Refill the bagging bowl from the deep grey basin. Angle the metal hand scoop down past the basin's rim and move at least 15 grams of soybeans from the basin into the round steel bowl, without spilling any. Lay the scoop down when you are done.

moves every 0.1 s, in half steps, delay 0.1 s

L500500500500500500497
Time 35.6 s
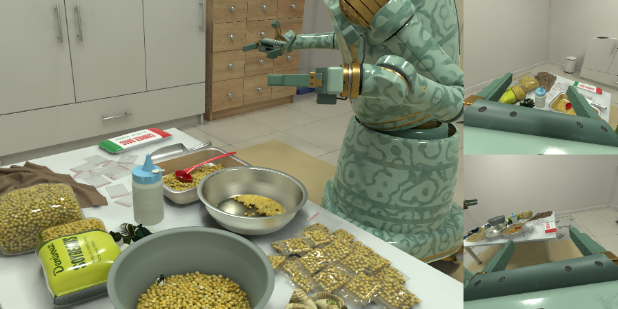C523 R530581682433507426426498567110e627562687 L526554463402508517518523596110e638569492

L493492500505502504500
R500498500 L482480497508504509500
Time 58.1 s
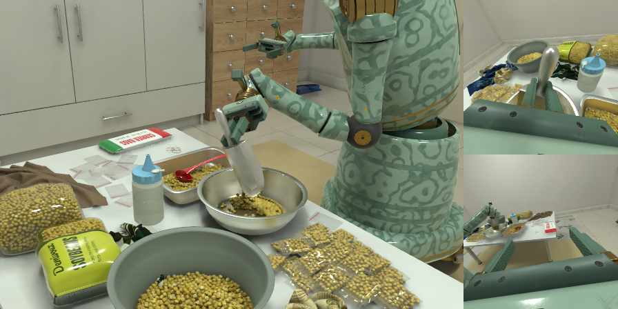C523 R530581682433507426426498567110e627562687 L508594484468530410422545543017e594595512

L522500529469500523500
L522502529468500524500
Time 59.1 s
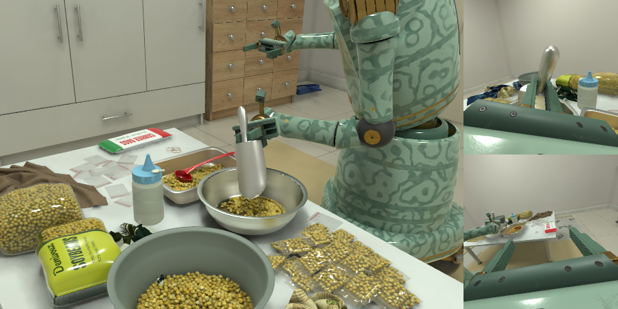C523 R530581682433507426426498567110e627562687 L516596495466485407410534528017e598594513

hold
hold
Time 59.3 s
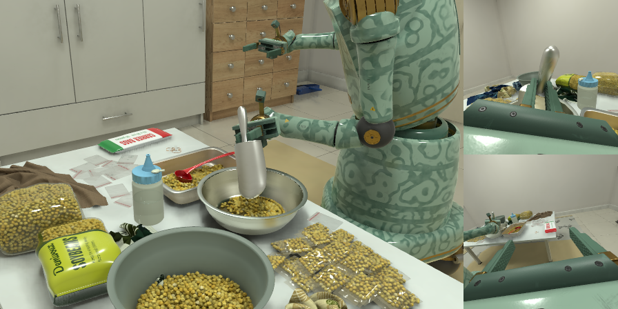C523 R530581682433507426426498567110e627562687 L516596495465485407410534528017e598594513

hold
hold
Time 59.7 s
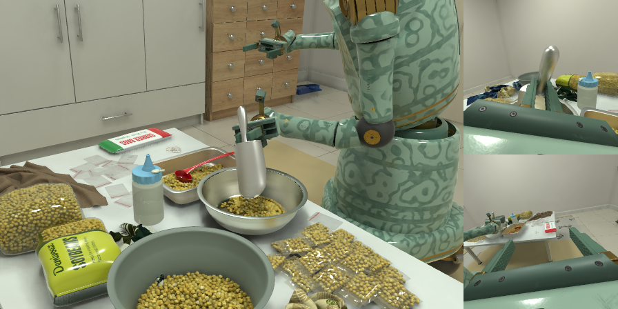C523 R530581682433507426426498567110e627562687 L515596495465486407411535528017e599594512

L495482484518510487500
L492480484520514483500
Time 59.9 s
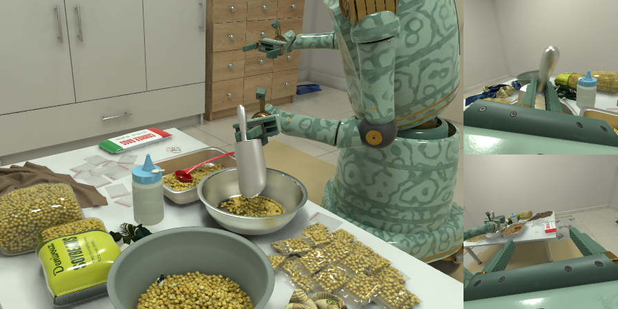C523 R530581682433507426426498567110e627562687 L515594493462492408413537533017e600594509

L488478484521516481500
L485478483523518479500
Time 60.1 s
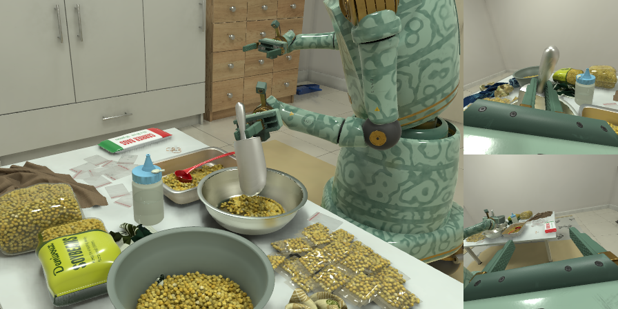C523 R530581682433507426426498567110e627562687 L514592491457502410418540540017e602593506

L484480481524518478500
L483484482523518477500
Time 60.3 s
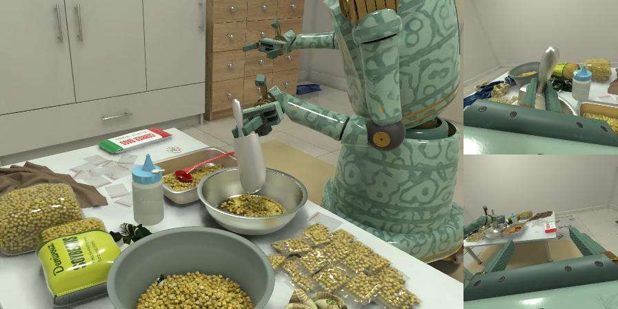C523 R530581682433507426426498567110e627562687 L512590490452513413424542549017e602593503

L481486488521518476500
L477488493521520476500e478502483
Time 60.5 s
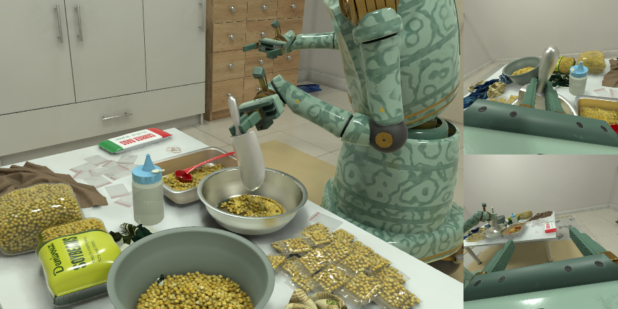C523 R530581682433507426426498567110e627562687 L510589488448525418431544557017e601593502

L471490499520522474500
L467492503518524475500
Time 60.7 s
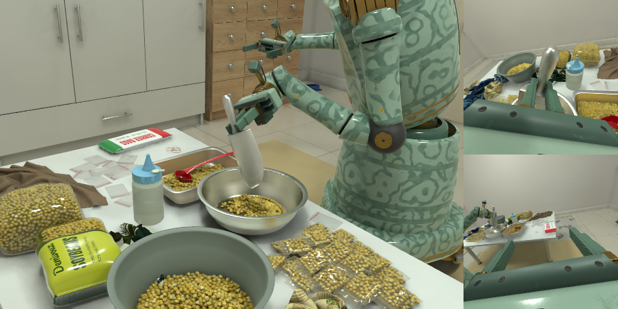C523 R530581682433507426426498567110e627562687 L508588487445536424440545565017e598593500

L464494510515526475500
L461496516513526476500
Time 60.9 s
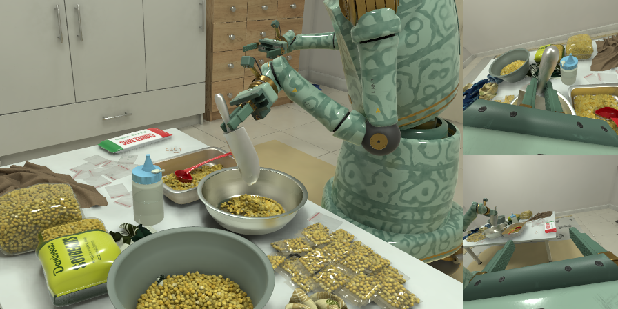C523 R530581682433507426426498567110e627562687 L504588488443546432450546573017e594594500

L458500523512528477500
L457500530510530478500
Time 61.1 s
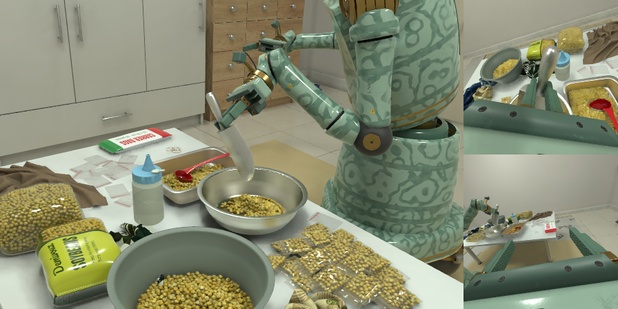C523 R530581682433507426426498567110e627562687 L499587490441554440462547580017e588595501

L454500537507532477500
L452500540506532478500
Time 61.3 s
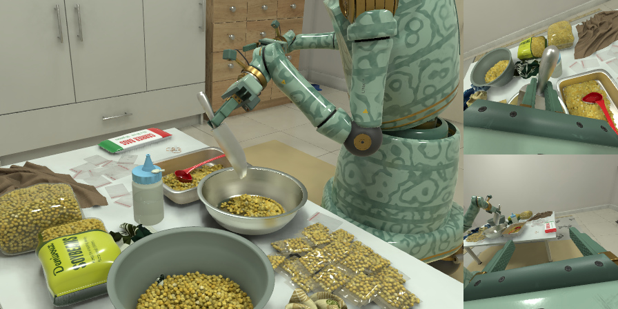C523 R530581682433507426426498567110e627562687 L495588493440561449475547585017e582595501

L452502545505532481500
L454502548503534482500
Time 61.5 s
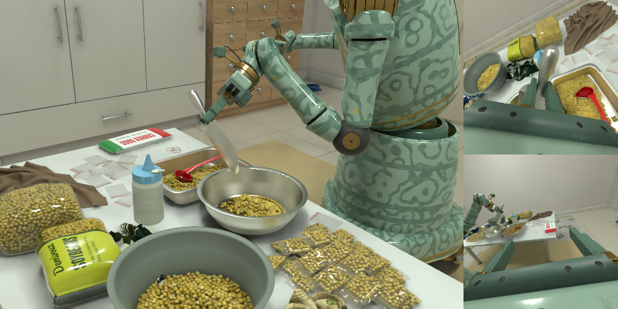C523 R530581682433507426426498567110e627562687 L490588498439567457489547588017e576595502

L455502553501536483500
L454502555500536484500
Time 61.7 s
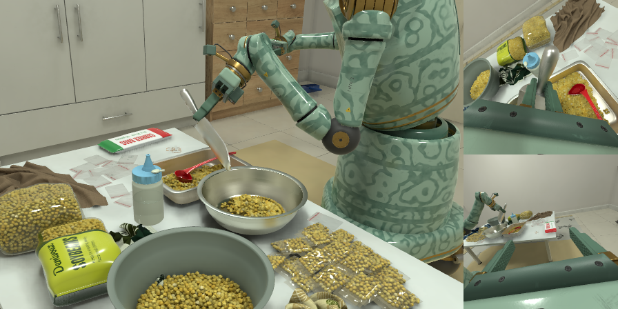C523 R530581682433507426426498567110e627562687 L485588503439571465503546589017e570594502

L455502557500536484500
L458502558498536485500
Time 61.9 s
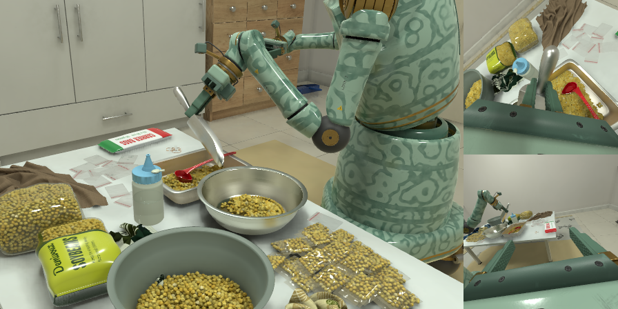C523 R530581682433507426426498567110e627562687 L480589509439574472517546587017e564593503

L460502559498536485500
L463504559496536486500
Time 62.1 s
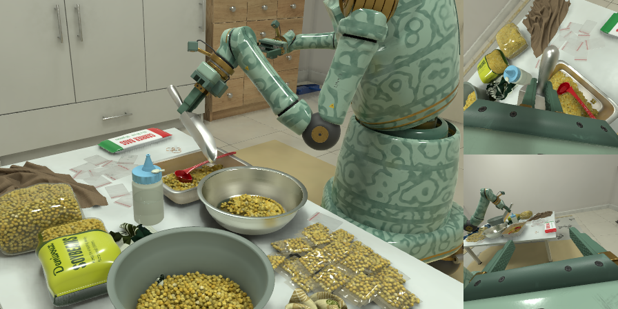C523 R530581682433507426426498567110e627562687 L476589515440578480531546584017e558591503

L466504560496536489500
L469506558496536489500
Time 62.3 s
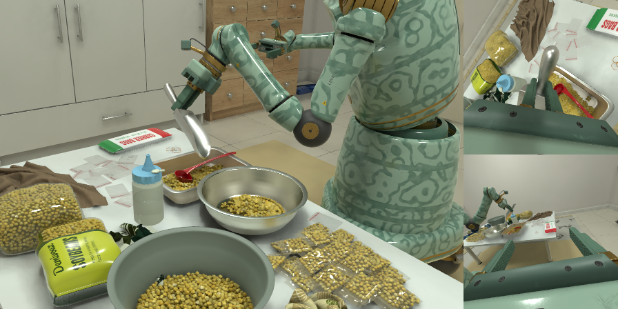C523 R530581682433507426426498567110e627562687 L472590522442581486544545578017e554590504

L472506559493538488500
L476508557493538488500
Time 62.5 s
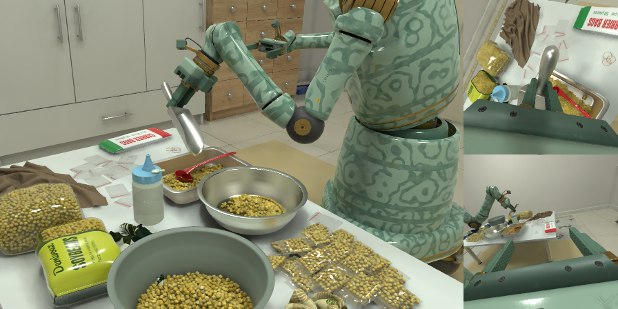C523 R530581682433507426426498567110e627562687 L469591528444583492555544571017e549588506

L482508555494536490500
L485510553492536491500
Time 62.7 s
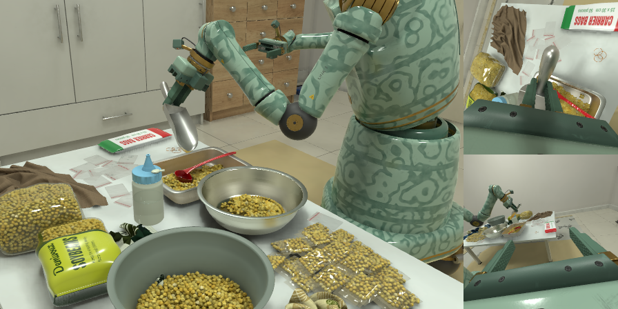C523 R530581682433507426426498567110e627562687 L466592534447585497566543561017e546587507

L488512554490536492500
L491514552490536492500
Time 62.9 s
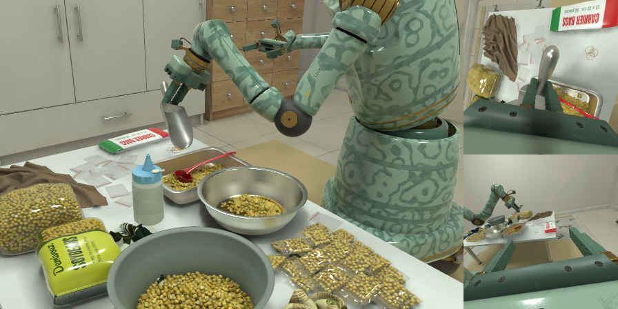C523 R530581682433507426426498567110e627562687 L465593539450587501575543550017e543585508

L496514549490536492500
L501514544489536493500
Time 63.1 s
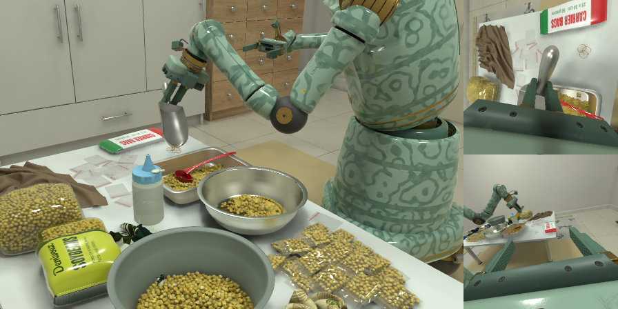C523 R530581682433507426426498567110e627562687 L464595545453588504582542538017e541584510

L504518542489538493500
L506518541489536493500
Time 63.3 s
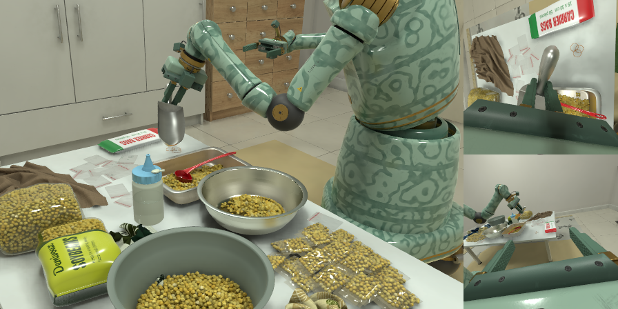C523 R530581682433507426426498567110e627562687 L464597549456590506588541525017e540583510

L509520539487536494500
L512522535486536497500e501500518
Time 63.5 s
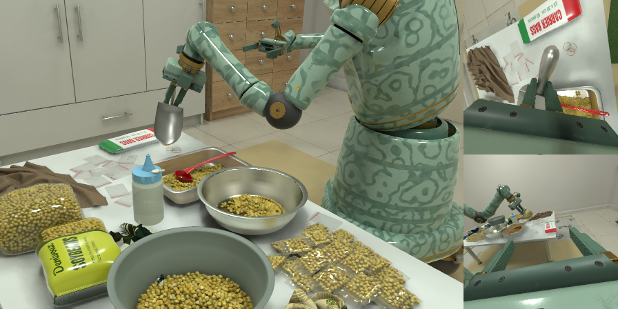C523 R530581682433507426426498567110e627562687 L465599553460591508591539512017e538582511

L516524530487536498500e509506518
L519526528487536498500e512508521
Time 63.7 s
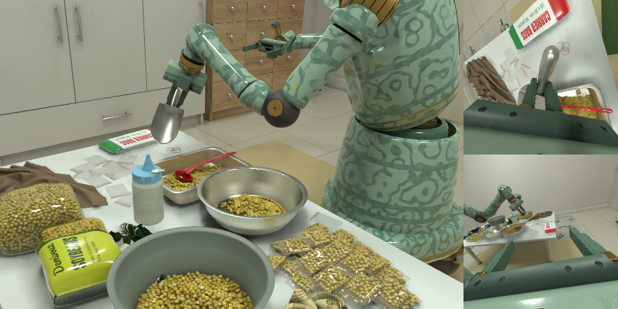C523 R530581682433507426426498567110e627562687 L466602557462592509592538497017e539583513

L522528524486536497500e516510519
L522528522487536498500
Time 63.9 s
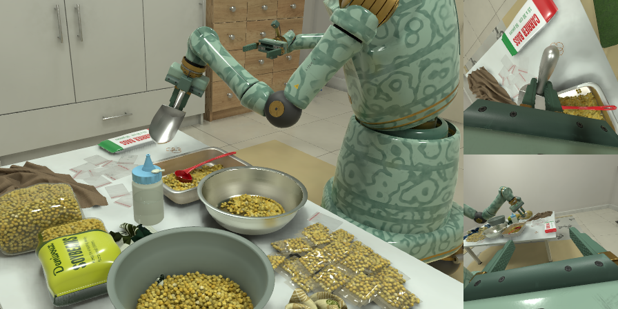C523 R530581682433507426426498567110e627562687 L468605560464593509591537483017e541584515

L523530519487536501500
L523532514487536501500e522512510
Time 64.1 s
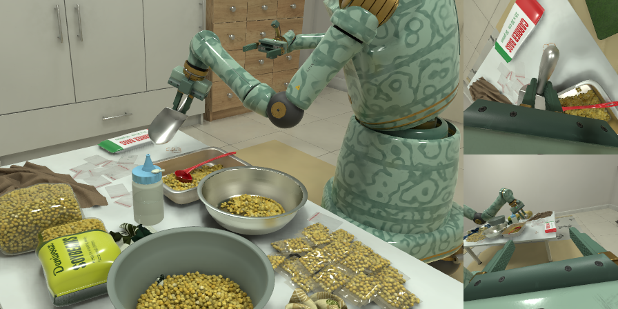C523 R530581682433507426426498567110e627562687 L471608562465593510588536469017e542585515

L523534512487536501500e527514510
L521534511486536504500
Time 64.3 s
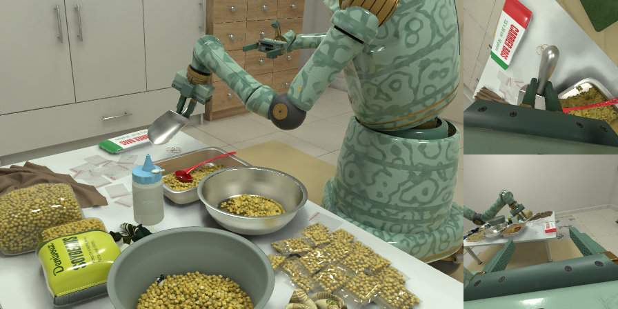C523 R530581682433507426426498567110e627562687 L473611564467594510583534456017e545586517

L520536507487534505500
L518540503490534506500e530516496
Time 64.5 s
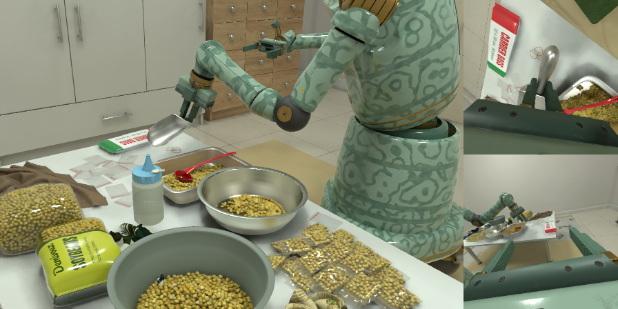C523 R530581682433507426426498567110e627562687 L475615565466594509576533444017e547587516

L516550500491532508500e545520506
L513560499494528510500
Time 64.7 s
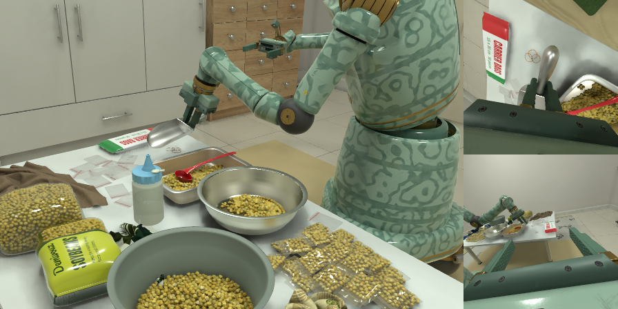C523 R530581682433507426426498567110e627562687 L477620565465593511568533434017e552589516

L508566498502516511500
L502568496506506510500
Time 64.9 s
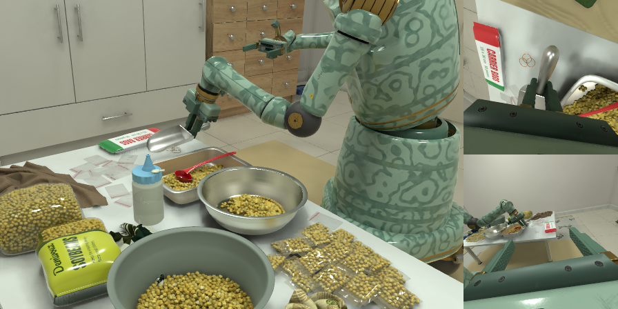C523 R530581682433507426426498567110e627562687 L478627565463592513560534427017e557591516

L501558497507500508500
L502542499
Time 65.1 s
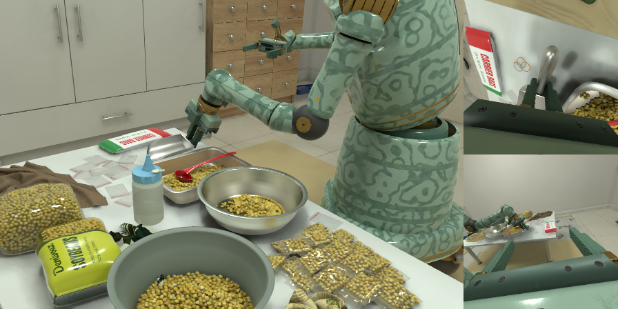C523 R530581682433507426426498567110e627562687 L478634565461591516558537427017e561592516

L502522499
hold
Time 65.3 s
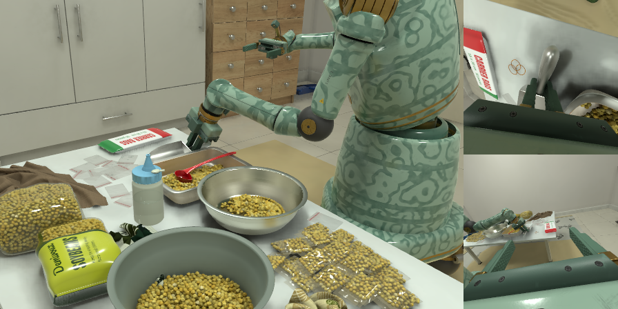C523 R530581682433507426426498567110e627562687 L478638565460590517557539428016e562593517

hold
hold
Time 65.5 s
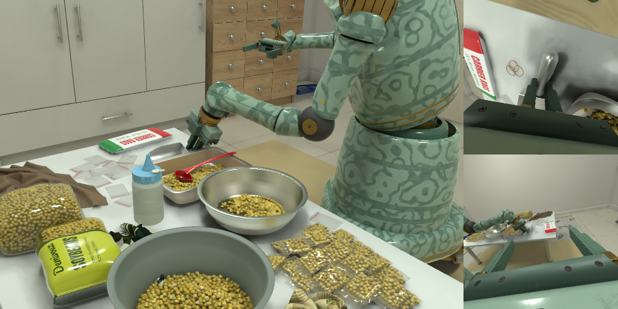C523 R530581682433507426426498567110e627562687 L478638565460590517558539428016e562593517

L500498500500500500513
hold
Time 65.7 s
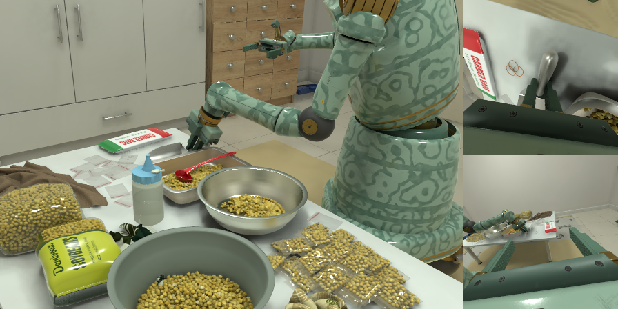C523 R530581682433507426426498567110e627562687 L478638565460590516558539428029e562593517

hold
hold
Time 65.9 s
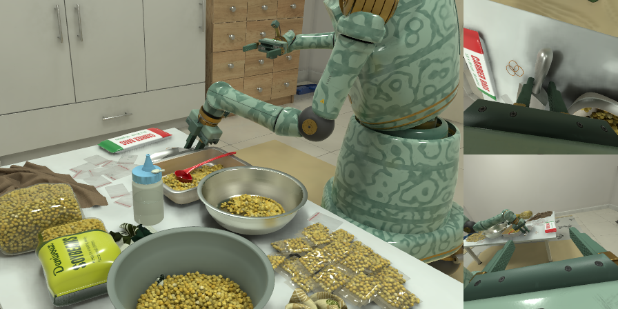C523 R530581682433507426426498567110e627562687 L478638565460590516558539428029e562593517

L501498502
L505494504
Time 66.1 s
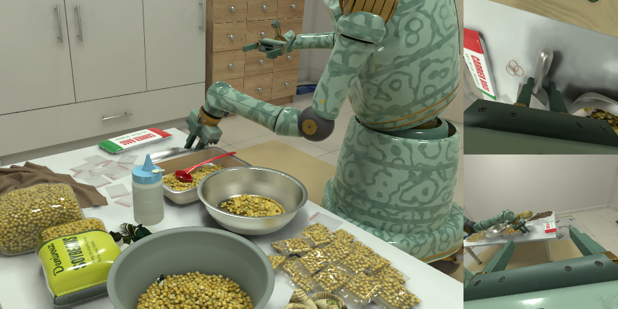C523 R530581682433507426426498567110e627562687 L478638565460590516558539428029e562593517

L512484504
L519468500
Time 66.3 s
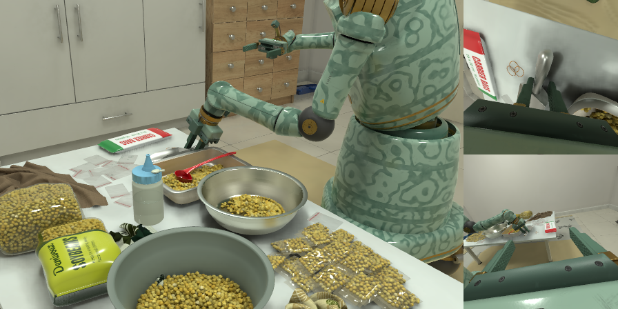C523 R530581682433507426426498567110e627562687 L479637565460590516558539428029e562593517

L526448496
L532432495
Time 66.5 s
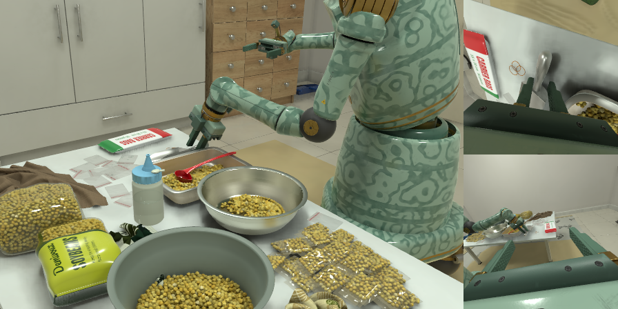C523 R530581682433507426426498567110e627562687 L482632565460590517558539428029e563593515

L535416493500500500521
L537404492
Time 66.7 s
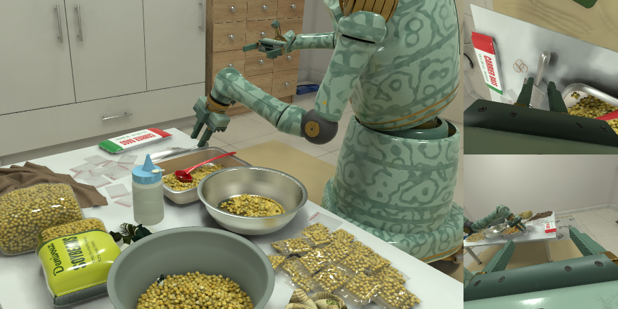C523 R530581682433507426426498567110e627562687 L485624564459590517558539428030e563593512

L536402490500500500539
L533410492
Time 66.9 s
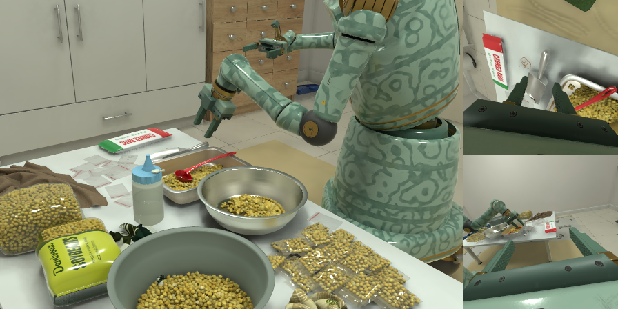C523 R530581682433507426426498567110e627562687 L489613563459590517557540428070e560592508

L525428495499502498510
L517448497
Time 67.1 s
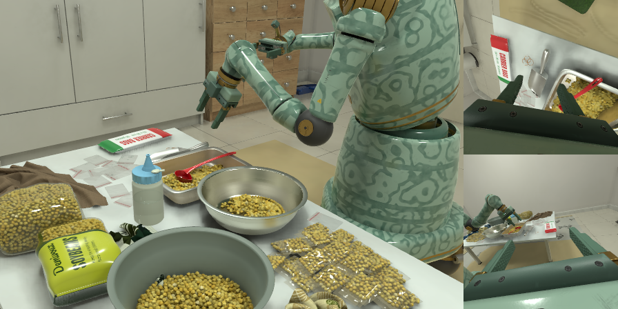C523 R530581682433507426426498567110e627562687 L492605562459590517557539428080e556591506

L511470498
hold
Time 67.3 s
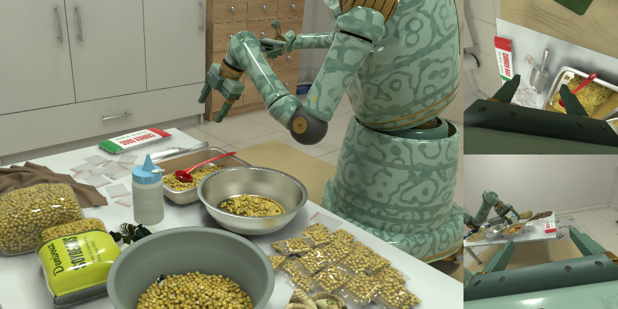C523 R530581682433507426426498567110e627562687 L493602562460590517557539428080e554590504

hold
hold
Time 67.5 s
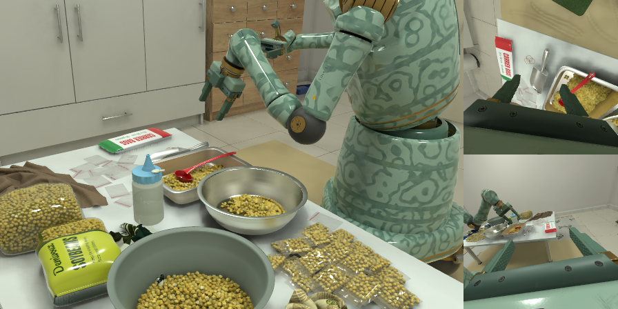C523 R530581682433507426426498567110e627562687 L493602562460590517557539428080e553590504

hold
hold
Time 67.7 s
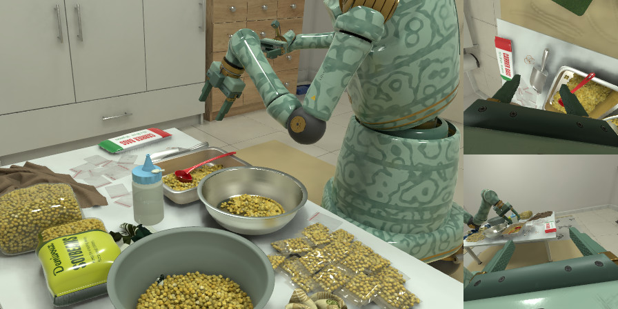C523 R530581682433507426426498567110e627562687 L493602562460590517557539428080e553590504

hold
hold
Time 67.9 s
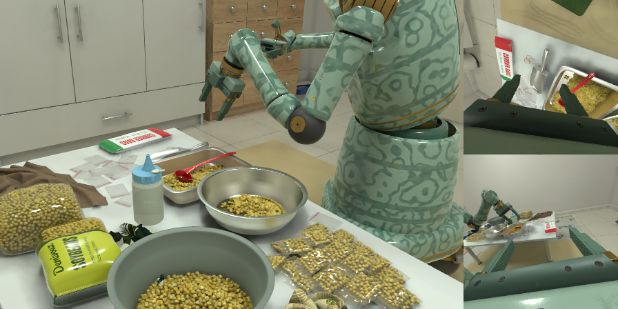C523 R530581682433507426426498567110e627562687 L493602562460590517557539428080e553590504

hold
hold
